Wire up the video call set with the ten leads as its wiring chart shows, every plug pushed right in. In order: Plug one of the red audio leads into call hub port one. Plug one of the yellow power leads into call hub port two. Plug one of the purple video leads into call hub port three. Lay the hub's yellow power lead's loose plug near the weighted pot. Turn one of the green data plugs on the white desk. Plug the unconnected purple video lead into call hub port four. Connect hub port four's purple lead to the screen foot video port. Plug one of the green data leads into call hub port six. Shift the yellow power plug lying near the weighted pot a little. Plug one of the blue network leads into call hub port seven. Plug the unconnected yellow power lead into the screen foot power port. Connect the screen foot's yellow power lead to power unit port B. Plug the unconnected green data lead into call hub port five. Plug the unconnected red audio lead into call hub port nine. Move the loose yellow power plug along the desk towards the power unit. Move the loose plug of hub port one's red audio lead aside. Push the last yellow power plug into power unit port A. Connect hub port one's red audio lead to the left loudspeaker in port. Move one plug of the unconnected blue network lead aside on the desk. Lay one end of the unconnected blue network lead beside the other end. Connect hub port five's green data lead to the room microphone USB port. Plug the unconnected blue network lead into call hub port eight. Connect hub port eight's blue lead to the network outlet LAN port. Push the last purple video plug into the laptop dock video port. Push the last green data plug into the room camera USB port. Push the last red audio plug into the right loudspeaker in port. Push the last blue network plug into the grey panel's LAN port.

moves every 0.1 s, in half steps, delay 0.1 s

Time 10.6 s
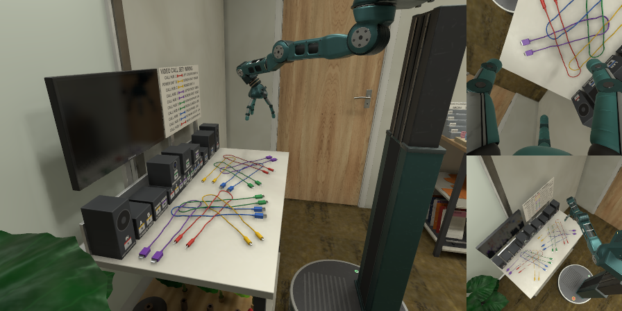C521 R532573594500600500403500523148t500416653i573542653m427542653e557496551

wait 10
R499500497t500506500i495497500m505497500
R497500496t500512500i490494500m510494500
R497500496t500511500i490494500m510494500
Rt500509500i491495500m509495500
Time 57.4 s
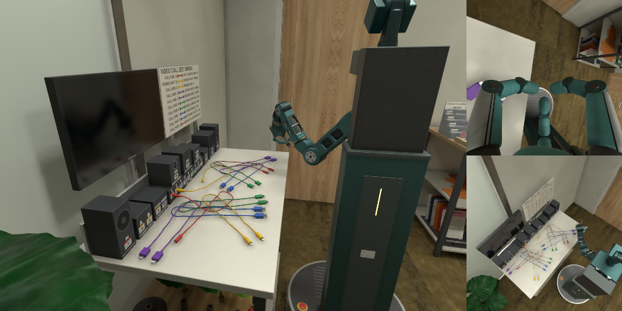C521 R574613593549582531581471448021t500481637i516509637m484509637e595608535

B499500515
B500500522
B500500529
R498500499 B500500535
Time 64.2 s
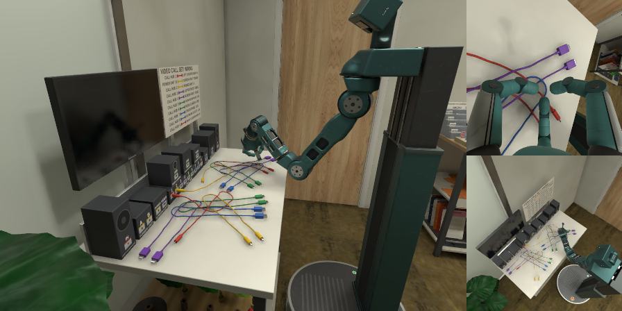C521 R532622571535583544591482462021t500481637i516509637m484509637e572613508

R540516585490522488500
R532514566494516490500
R522508540496510494500
R511502519497504496500
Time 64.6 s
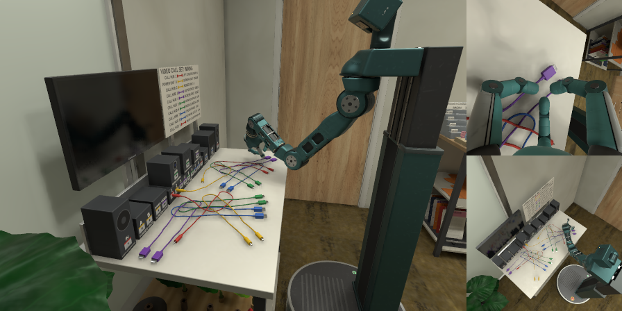C521 R540626587548582533582472451021t500481637i516509637m484509637e570607520

hold
hold
hold
R505510503
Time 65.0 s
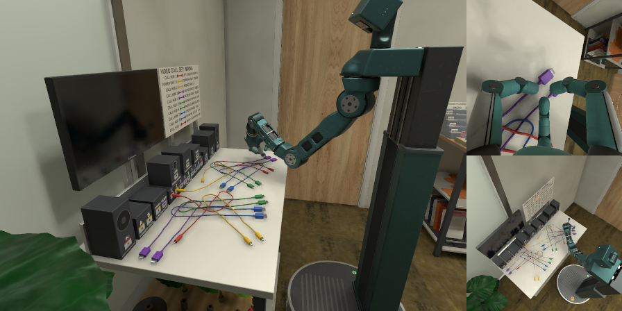C521 R541626589549581532582471450021t500481637i516509637m484509637e569606522

R513520509502500501500
R517528511
R517530511500502500500
R511526505500502500500
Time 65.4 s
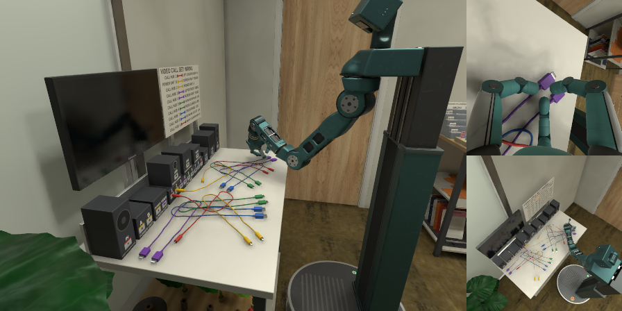C521 R544630590549581532581471450021t500481637i516509637m484509637e572607522

R504518502t500503500i497498500m503498500
R500510500t500505500i495497500m505497500
R500506500
R501504503t500504500i495497500m505497500
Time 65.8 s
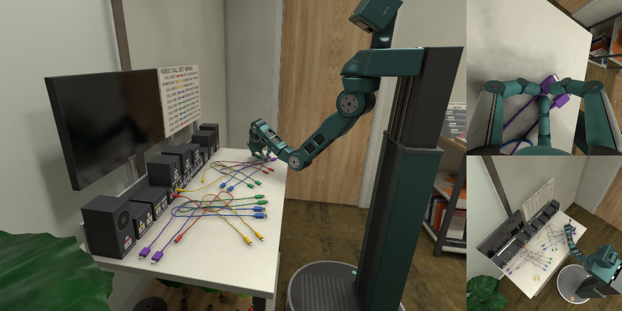C521 R545633591549581532581471449014t500485637i513508637m487507637e573609521

R503504504t500504500i495497500m505497500
R504502505t500505500i495497500
R505502503t500500499i499500499m505497499
R506504501t500503498i496498497m504498497
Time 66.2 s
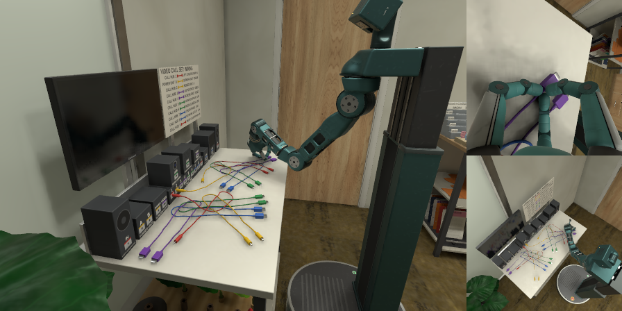C521 R545633591548581532581472449006t500488638i510506638m491505638e573609521

R505504503t500504496i494497495m506497495
Rt500505496i494496496m506497495
Rt500506496i494496496m507496494
Rm507496494
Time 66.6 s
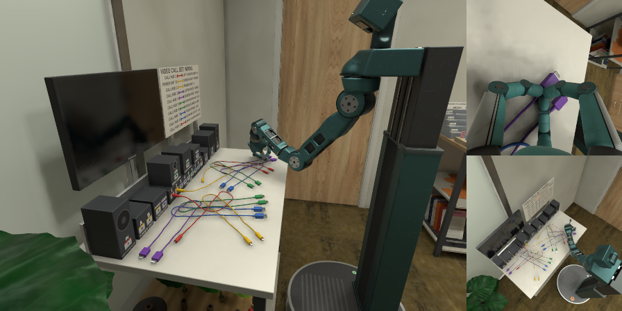C521 R546634592549581532581471449002t500489636i506504634m492505637e574609521

Rt500506497i495497497m508495494
hold
R503492499t500507495i494496495m510494492
R501482498t500508495i493496495
